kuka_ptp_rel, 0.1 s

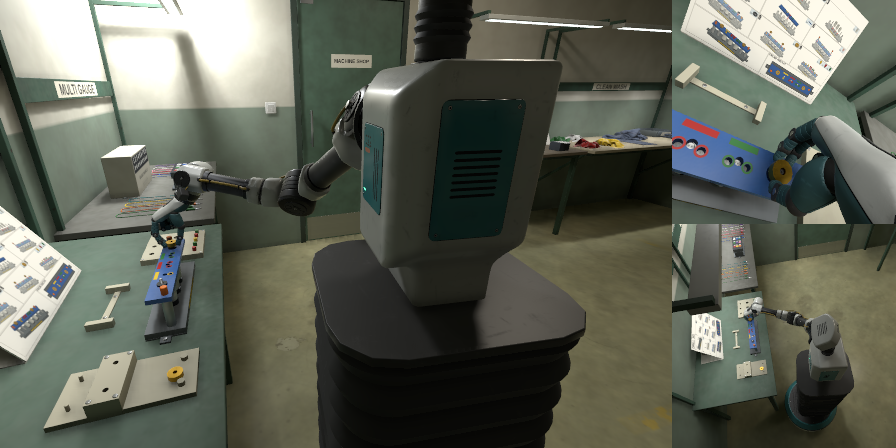R joints 26 45 69 48 -64 -13, 518 -564 128, -1 1 -100, 100 -5 -1, 21, tips 15 29 124, 24 64 125, 6 66 125, -10 41 63, -21 39 57. Torso joints 459. Base. Camera 198 423 555, -16 -91 -38, -98 18 0

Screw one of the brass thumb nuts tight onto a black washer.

PTP_REL {A1 -0.71, A2 -0.97, A3 1.37, A4 -5.01, A5 -0.36, A6 7.38}
GRIP(5.6)
SET_ring({ring_x 0.0, ring_y 0.0, ring_z -1.1})
